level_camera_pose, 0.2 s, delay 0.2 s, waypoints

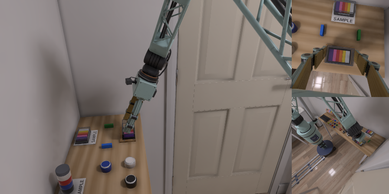R -102 547 843, -41 91 -4, -8 0 100, 94. Camera 618, -1 44 90, 100 3 0
R474637461459591496492500600094

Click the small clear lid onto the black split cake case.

R474638460459591497491500600089
